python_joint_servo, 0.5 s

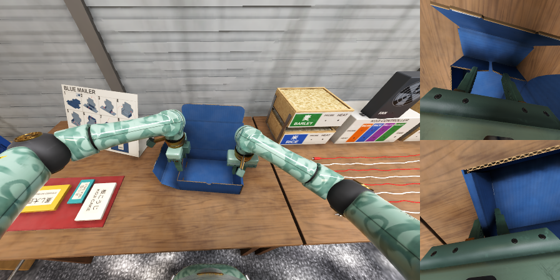R joints 53 25 -60 95 92 -121 101, 471 -118 39, 3 2 -100, 6 100 2, 22. L joints 80 29 -87 93 107 -102 2, 487 119 86, 0 -1 -100, 100 -8 0, 54. Torso joints 329. Base. Head 0 46. Camera 147 1 567, 70 0 -72, 0 -100 0
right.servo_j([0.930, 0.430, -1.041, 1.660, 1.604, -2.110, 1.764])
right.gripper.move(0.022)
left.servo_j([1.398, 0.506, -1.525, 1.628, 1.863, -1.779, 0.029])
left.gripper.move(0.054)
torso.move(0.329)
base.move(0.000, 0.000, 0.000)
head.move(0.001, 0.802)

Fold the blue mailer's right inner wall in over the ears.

right.servo_j([0.945, 0.434, -1.057, 1.664, 1.621, -2.139, 1.784])
right.gripper.move(0.012)
left.servo_j([1.388, 0.503, -1.528, 1.616, 1.857, -1.775, 0.019])
left.gripper.move(0.055)
